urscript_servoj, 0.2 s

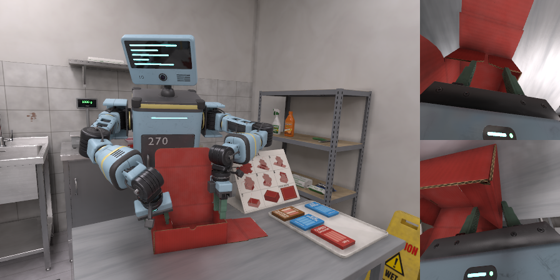R joints 97 13 -100 53 117 -90 -145, 500 -85 63, -47 18 -86, 0 -98 -20, 49. L joints 98 29 -94 89 83 -81 -29, 512 134 87, 2 0 -100, 100 0 2, 59. Torso joints 482. Base. Camera 1286 -147 480, -94 29 -16, 29 96 3
servoj([1.6846, 0.2186, -1.7526, 0.9309, 2.0340, -1.5711, -2.5276]) # right
rq_move(141) # right
servoj([1.7187, 0.5033, -1.6492, 1.5549, 1.4449, -1.4156, -0.5025]) # left
rq_move(118) # left
set_torso([0.482])
set_base([0.000, 0.000, 0.0000])

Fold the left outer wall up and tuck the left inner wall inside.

servoj([1.6959, 0.1426, -1.8249, 0.8822, 1.9734, -1.5931, -2.4546]) # right
rq_move(152) # right
servoj([1.7082, 0.5002, -1.6535, 1.5423, 1.4440, -1.4064, -0.5126]) # left
rq_move(114) # left
set_torso([0.481])
